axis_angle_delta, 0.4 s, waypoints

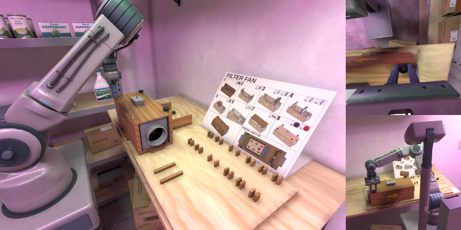R 363 368 175, 1 0 -100, 3 100 0, 24. Base. Camera 210 -458 416, 46 78 -42, 85 -53 -4

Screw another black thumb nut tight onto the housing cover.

position: 0.0 0.1 0.0; rotation: 0.00 0.00 -1.00 11.0; gripper: 0.0
base: 0.0 0.0 0.0
